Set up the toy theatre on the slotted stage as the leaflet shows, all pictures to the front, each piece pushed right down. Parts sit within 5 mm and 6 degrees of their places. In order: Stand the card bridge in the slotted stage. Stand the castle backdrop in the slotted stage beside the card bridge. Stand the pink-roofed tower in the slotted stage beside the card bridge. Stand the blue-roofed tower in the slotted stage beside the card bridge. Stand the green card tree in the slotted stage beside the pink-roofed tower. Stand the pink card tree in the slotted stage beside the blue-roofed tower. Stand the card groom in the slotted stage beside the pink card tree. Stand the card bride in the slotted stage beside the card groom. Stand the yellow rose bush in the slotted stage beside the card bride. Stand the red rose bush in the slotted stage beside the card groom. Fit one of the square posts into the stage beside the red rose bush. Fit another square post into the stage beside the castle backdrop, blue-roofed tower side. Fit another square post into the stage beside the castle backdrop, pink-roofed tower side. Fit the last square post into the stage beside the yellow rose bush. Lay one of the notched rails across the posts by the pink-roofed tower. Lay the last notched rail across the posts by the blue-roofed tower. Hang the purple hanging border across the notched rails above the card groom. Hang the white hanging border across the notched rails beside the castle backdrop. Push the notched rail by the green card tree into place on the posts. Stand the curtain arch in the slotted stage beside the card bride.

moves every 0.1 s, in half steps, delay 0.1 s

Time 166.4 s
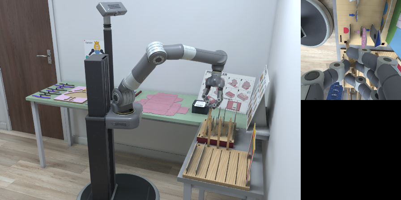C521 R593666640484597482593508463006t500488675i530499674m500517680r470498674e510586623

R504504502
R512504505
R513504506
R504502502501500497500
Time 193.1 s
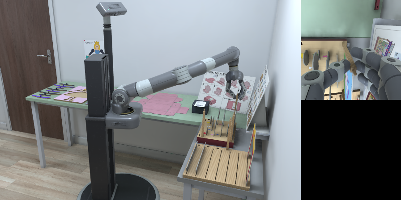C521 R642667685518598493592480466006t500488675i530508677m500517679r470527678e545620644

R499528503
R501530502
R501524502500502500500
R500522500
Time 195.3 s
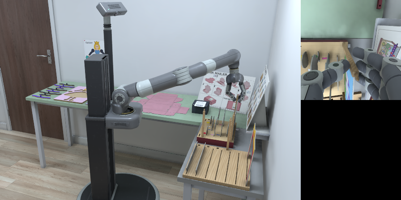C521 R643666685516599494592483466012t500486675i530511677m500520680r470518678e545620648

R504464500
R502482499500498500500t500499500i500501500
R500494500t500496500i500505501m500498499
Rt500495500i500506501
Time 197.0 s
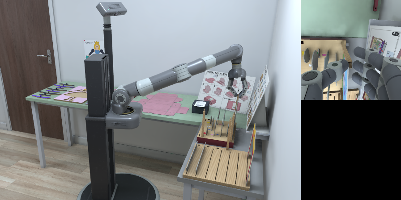C521 R645663684515599495593484467005t500485676i530512678m500512679r470512678e546619651

R498506501t500501500i500498500m500498499r500498500e504508495
R498508501t500507497i500497498m500495497r500497498
R497510499t500515493i500495496m500492496r500495497
R496512500t500512495i500496498
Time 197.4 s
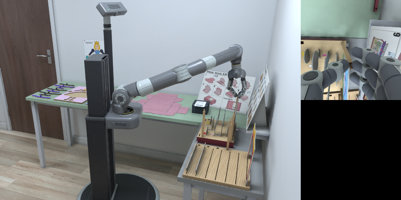C521 R644663684516599495593484467003t500487675i530507677m500513679r470507677e546620650

R497512502t500506498i500500499m500492497r500499500
Rt500499501i500503502m500492498r500503502
R500512500
hold
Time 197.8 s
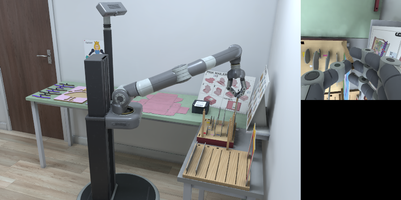C521 R643663685516599495593483467002t500488674i530507677m500514679r470507677e545619649

hold
Rt500508497m500492497r500501500
Rt500512495m500488496
Rm500488495
Rt500510496
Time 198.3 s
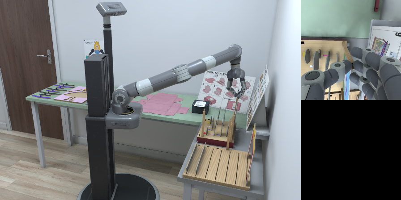C521 R643663684516599495593483467000t500491674i530508678m500515679r470509678e545619649

Rt500508497
Rm500486495
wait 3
R502516499
R500520500
R498526501
R498530501
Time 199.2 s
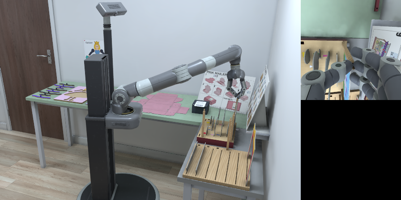C521 R643665685516599495593483467000t500491674i530508678m500515679r470509678e545620647

R498530501
R497532502
R498532501
R500530500
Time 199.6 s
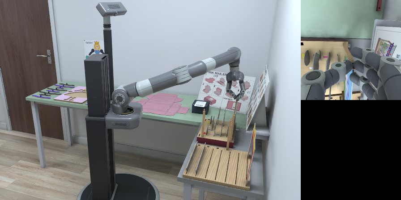C521 R642668685516598494593483467000t500491674i530508678m500515679r470507676e545621645

R502528499
hold
hold
R502528499502500503500
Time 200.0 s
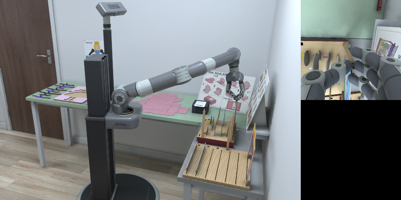C521 R642668685516598494593483467000t500491674i530508678m500515679r470505675e545621645

R502532499
hold
hold
hold
R503518498t500504499m500493498r500503502
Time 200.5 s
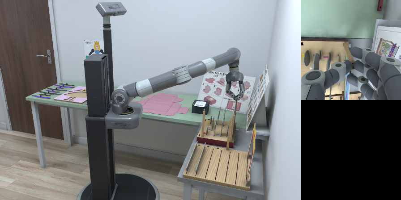C521 R642669685516599494593483467000t500491674i530508678m500515679r470503673e545621645

R503506498t500500499m500499500r500499500
R503498498t500499500i500502500m500501500r500501500
R502492499t500497500i500503500m500503500r500503500
R500484500t500496500i500505500m500504500r500505500
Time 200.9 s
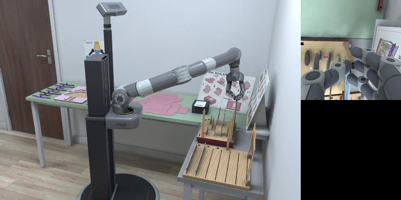C521 R643668685515599495593484467003t500490674i530509678m500516679r470503674e545620646

R500480500t500491500i500510500m500507499r500511501
R500486500t500486501i500514500m500508499r500516503
Rr500515503
Rt500491502i500507501m500503500r500510503
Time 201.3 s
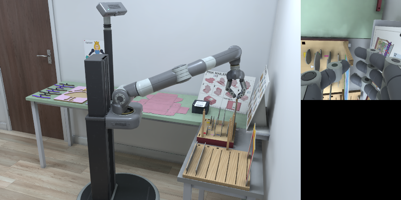C521 R643665685515599495593484467023t500478675i530522677m500524678r470519676e545619648

Rt500495501r500506502
R499498498
R496492489e497498488
R490484476e495494475
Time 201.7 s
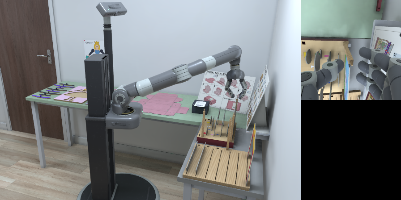C521 R642664684515599495593484467029t500473676i530525678m500525678r470524678e545619647

R482478453e484486454
R473474430e477480433
R466476414
R464480407
